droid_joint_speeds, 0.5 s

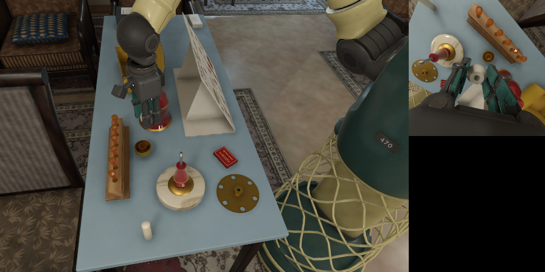R joints 153 32 4 110 -42 -49 17, 673 -403 226, 1 -1 -100, 3 -100 1, 36. Torso joints 584. Base. Camera 850 91 747, -40 -52 -76, -84 53 7

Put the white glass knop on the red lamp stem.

[-0.02, -0.23, 0.19, 0.15, 0.11, 0.11, 0.28, 1.00, -0.001, 0.000, 0.000, 0.000]
